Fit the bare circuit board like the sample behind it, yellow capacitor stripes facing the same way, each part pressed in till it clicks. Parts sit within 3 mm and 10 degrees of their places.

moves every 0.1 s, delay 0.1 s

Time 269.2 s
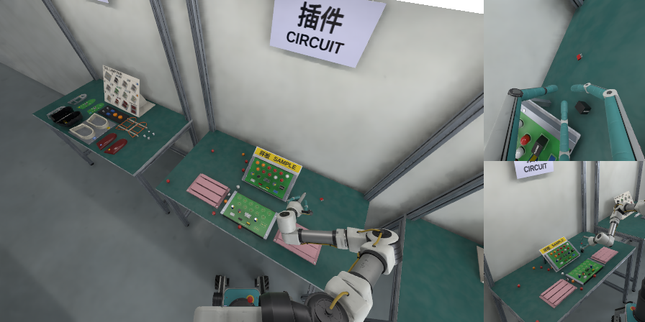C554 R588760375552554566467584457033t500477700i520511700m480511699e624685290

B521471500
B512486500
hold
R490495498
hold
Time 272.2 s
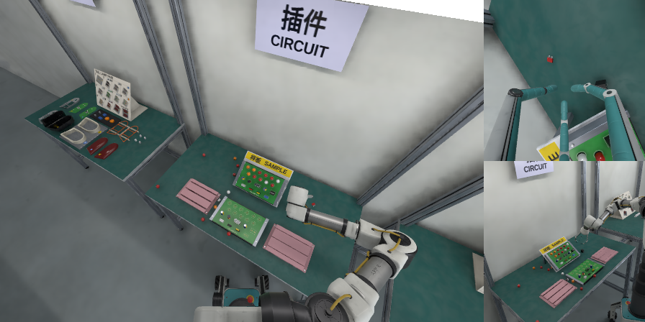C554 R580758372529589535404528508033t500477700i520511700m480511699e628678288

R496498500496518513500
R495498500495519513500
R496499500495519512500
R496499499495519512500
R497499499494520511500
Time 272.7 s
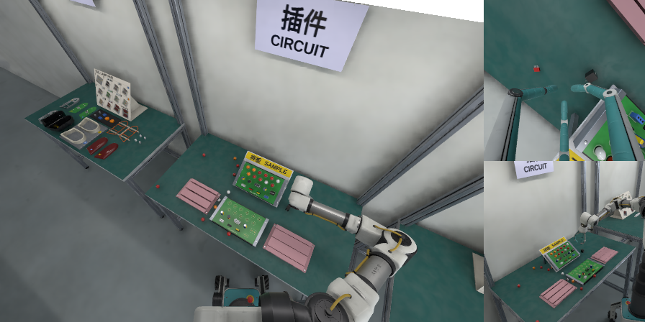C554 R578758372519596522406510534033t500477700i520511700m480511699e627678289

R496499499494520511500
R496499500493520510500
R496499500493520509500
R496499500493520509500
R496500499492520508500
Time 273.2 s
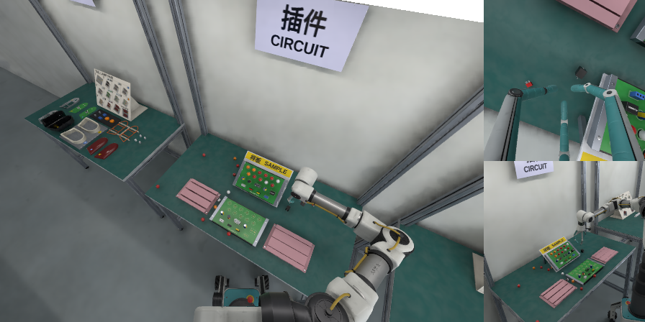C554 R576759371508599509420501560033t500477700i520511700m480511699e626678291

R497500499492520508500
R496500499491520507500e495498508
R496500500491520507500
R497500500490520506500
R497500500490520505500
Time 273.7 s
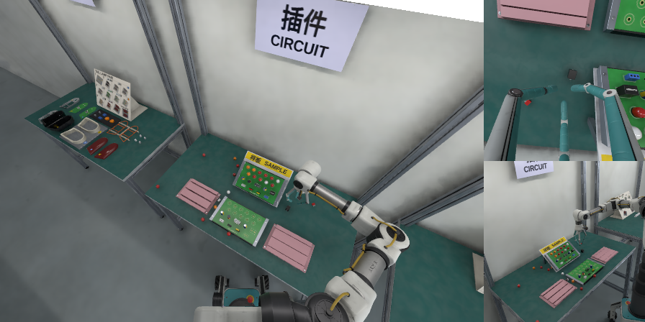C554 R574760370497600495442503582033t500477700i520511700m480511699e623678295

R497500500490520505500
R496500499489520504500
R497501499489520504500
R496501499488520503500
R497502500488520502500
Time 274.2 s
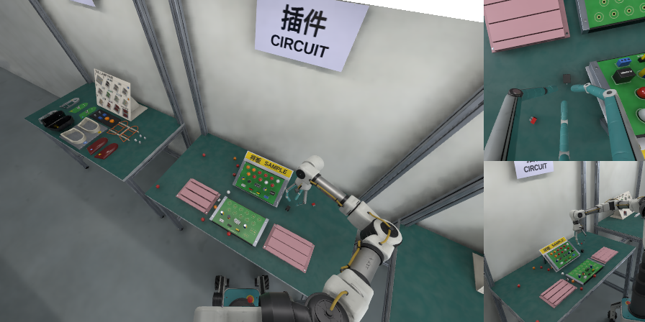C554 R572760369486597481469514594033t500477700i520511700m480511699e620679299

R497501499487519502500
R497501500487519502500
R497502499487519501500
R497502499486519500500
R497503499486518500500
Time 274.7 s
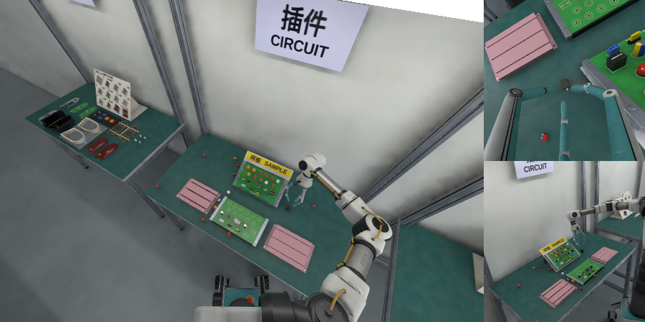C554 R571761368475591468497533594033t500477700i520511700m480511699e615681303

R497502499485517499500
R497503499485517499500
R497503499485517498500
R497503499484517498500
R497503499484516497500
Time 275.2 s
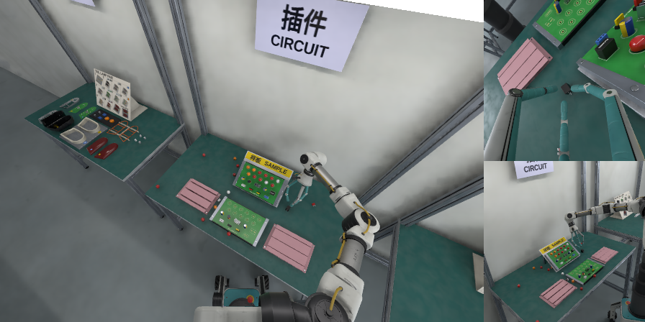C554 R569762367466583455522553582033t500477700i520511700m480511699e608683309

R498503499483516497500
R498504498484515496500
R498507497487512497500
R497509496490509497500
hold
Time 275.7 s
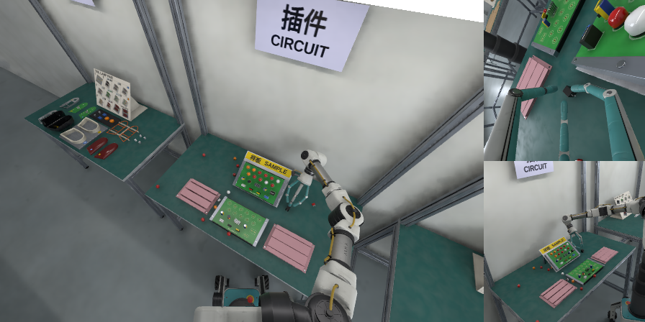C554 R568764367458572445541569560033t500477700i520511700m480511699e597685316

hold
R499499498
hold
hold
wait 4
R499498497
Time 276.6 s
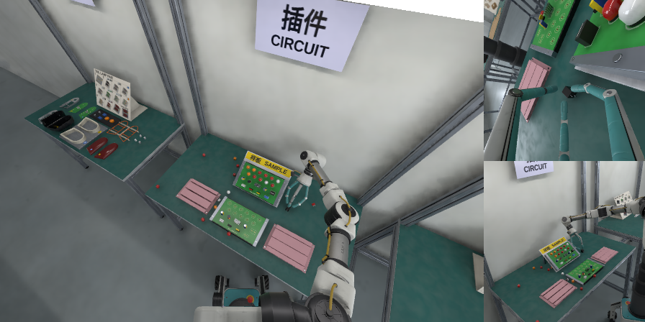C554 R568766366457571444543570556033t500477700i520511700m480511699e594686318

hold
hold
R499498498
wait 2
R499490497
R498483496e507491499
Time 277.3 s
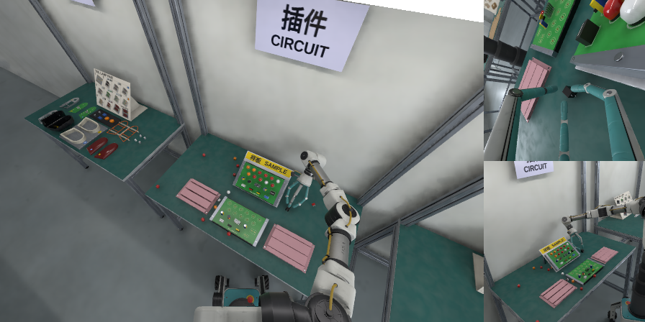C554 R568766366457571444543570556033t500477700i520511700m480511699e595687317

R495475491
R491472485
R488473480
R488476478
R491485484
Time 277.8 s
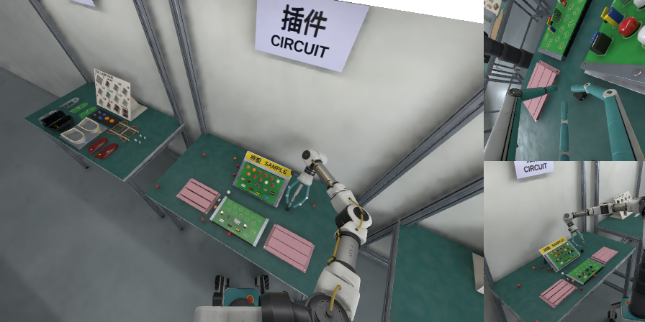C554 R566757362458571444543570557033t500477700i520511700m480511699e604683312

R495492491
R497497497
hold
hold
hold
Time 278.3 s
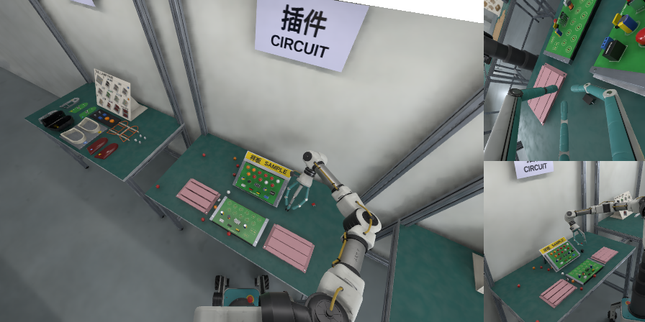C554 R564753358457571444543570557033t500477700i520511700m480511699e608682309

B495507500
B486519501
B476533501
B471541501
B470543501
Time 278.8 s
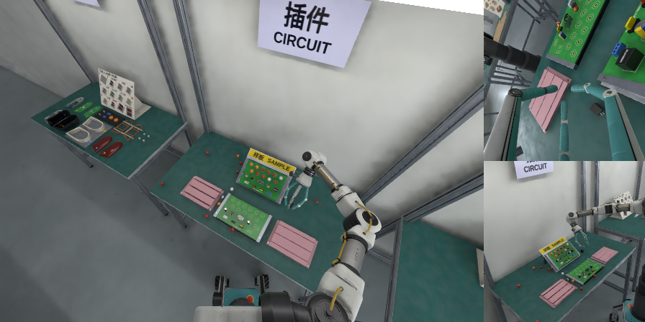C554 R560754358457571444543571556033t500477700i520511700m480511699e606682310

B473538501
B479528501
B489514501
hold
hold
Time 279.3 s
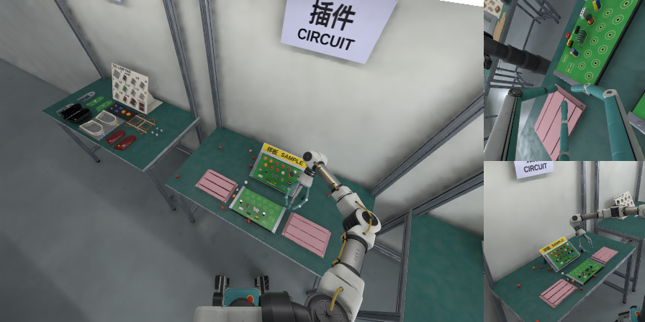C554 R567753359458572444544570557033t500477700i520511700m480511699e613682310

hold
hold
hold
hold
hold
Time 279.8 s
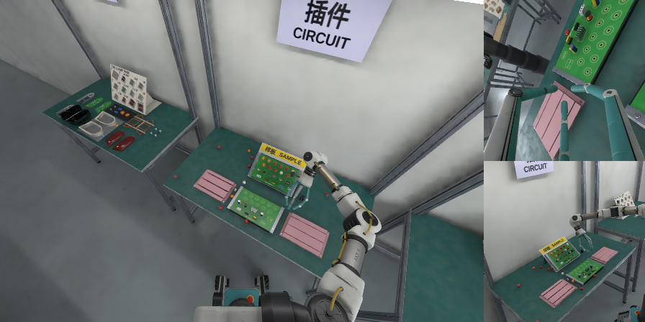C554 R563754358457571444543571556033t500477700i520511700m480511699e608682309

hold
hold
hold
R500498499506495501500
R502497499512489502500
R503497499517485503500
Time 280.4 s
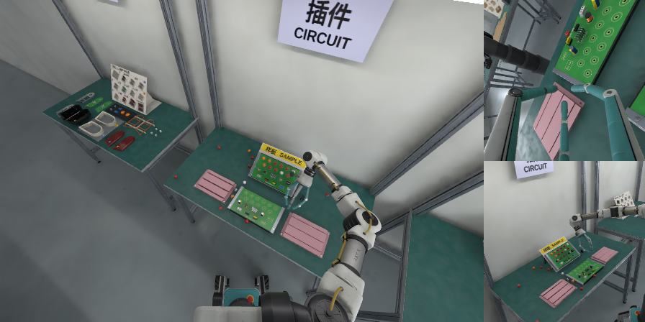C554 R564754358458572445542570558033t500477700i520511700m480511699e609682309

R504498500518484503500
R503499500517484503500
R503499500516483503500
R503500500516483502500
R503500500516482501500
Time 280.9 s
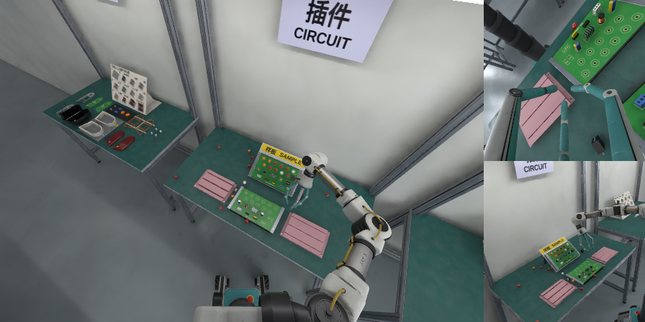C554 R566754360466583455522553582033t500477700i520511700m480511699e615681304

R503500500516482501500
R502500500515481500500
R503501500514481500500
R502501500514481499500
R503501500514481498500
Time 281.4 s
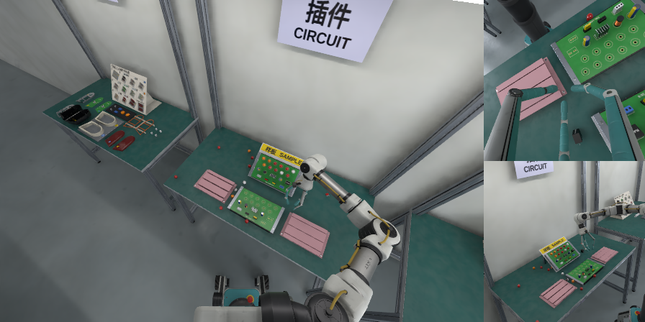C554 R568755361476592468496532595033t500477700i520511700m480511699e619680299

R503501499514481498500
R502501499513480498500e508496491
R502501500512480497500
R502501500512480496500
R502501500511480495500
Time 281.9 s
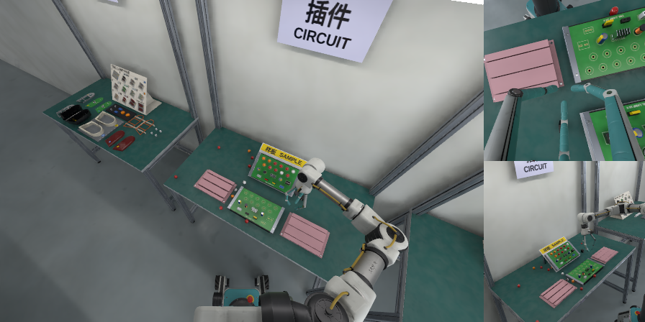C554 R571757362487597481468514594033t500477700i520511700m480511699e623679295

R503502499511480495500
R503502500510479495500
R502502500510479494500
R502502500510479493500
R502502499509479493500
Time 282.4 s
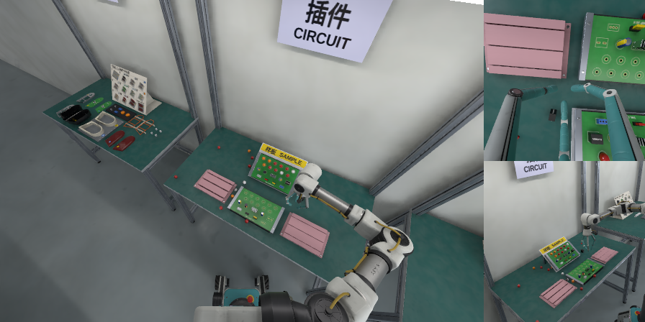C554 R573758364498600495441502581033t500477700i520511700m480511699e626679291

R502502500509480492500
R502502500508480492500
R502503500508480491500
R503503500508479490500
R503503499507479490500
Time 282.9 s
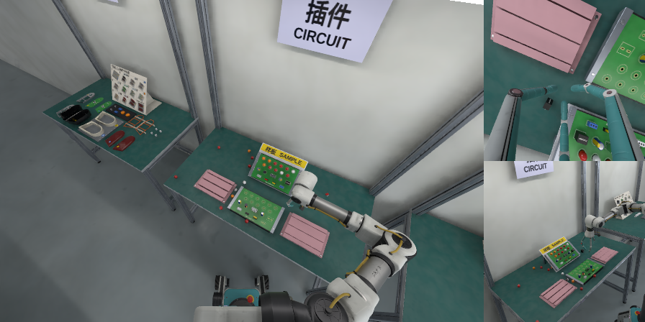C554 R575760365509599510419502558033t500477700i520511700m480511699e627679288

R502503500506480489500
R502503500506480489500
R502503501506480488500e502500497
R502503500505480487500
R502502500505481487500
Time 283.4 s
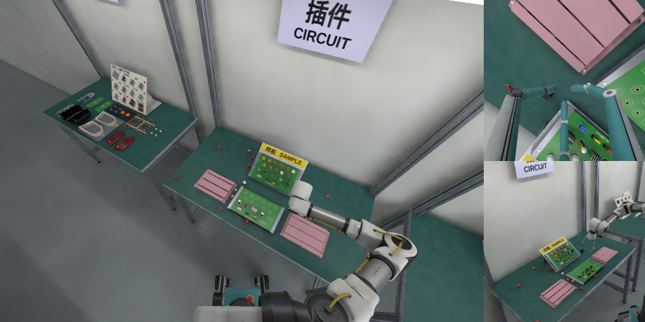C554 R577762366520595524406512531033t500477700i520511700m480511699e628680286

R501503500504481486500
R502504500504481486500
R502504501504482485500
R502504501503482485500
R502503500503482484500
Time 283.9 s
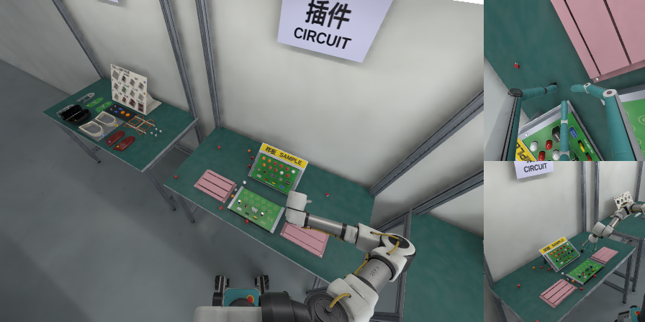C554 R579763368530588537405531504033t500477700i520511700m480511699e628682286

R502503500502483484500
R502504500502483483500
R503504501502484483500
R503504501501484482500
R502504501501485482500
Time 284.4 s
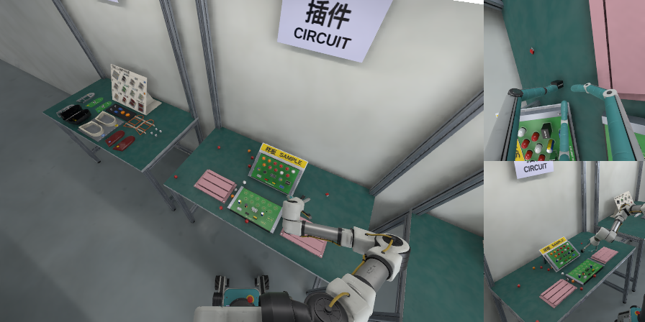C554 R581764369539578549418553481033t500477700i520511700m480511699e627684287

R502504501501485481500
R502504502500485481500e495503506
R502504502500486481500e495502506
R502504502500487480500
R502505502500488480500
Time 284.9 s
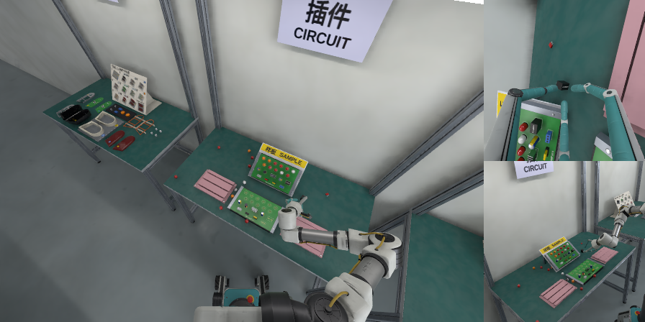C554 R583766371547566559442573465033t500477700i520511700m480511699e624687290

R504506503499490484500
R504506505499493488500
R504503505500496493500
R501501502
hold
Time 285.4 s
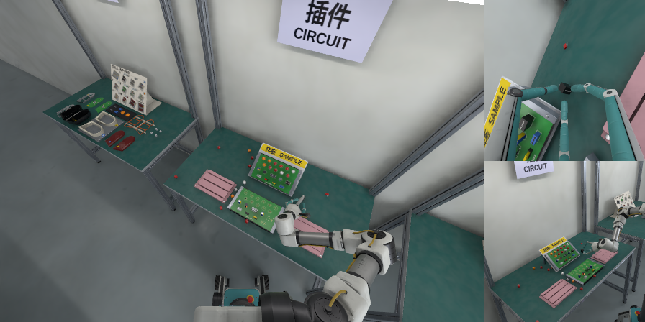C554 R586768374552555565465584458033t500477700i520511700m480511699e621689292

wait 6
R498499500
hold
hold
R499499500
hold
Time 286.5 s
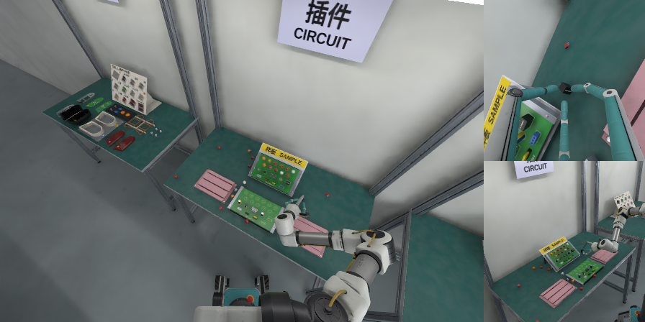C554 R586768374552554566466584458033t500477700i520511700m480511699e621689292

hold
R502501501
R504503503500499500500
R504503503
hold
hold
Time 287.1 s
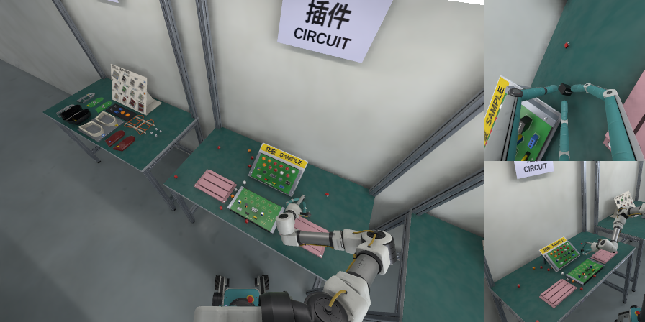C554 R587770375552554566466584457033t500477700i520511700m480511699e621689292

hold
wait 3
R502502503
R506505507500499500500
R507506509
R506505508
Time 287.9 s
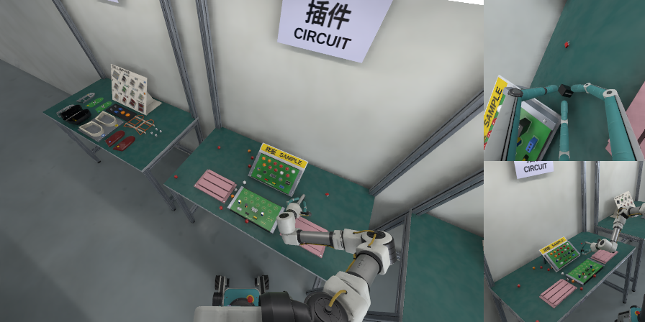C554 R588771377551554566467584457033t500477700i520511700m480511699e621689292

R504504506
R503503505
hold
hold
hold
